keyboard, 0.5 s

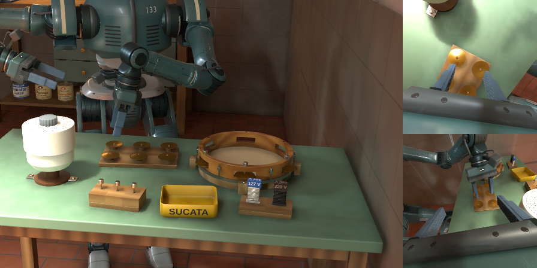R -389 402 1457, 93 37 5, 6 -3 -100, 110. L -220 522 1409, -25 97 -6, -24 0 97, 59. Base. Camera 612, 1 35 94, 100 -3 0

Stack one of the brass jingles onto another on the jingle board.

L> a4 f46 s34
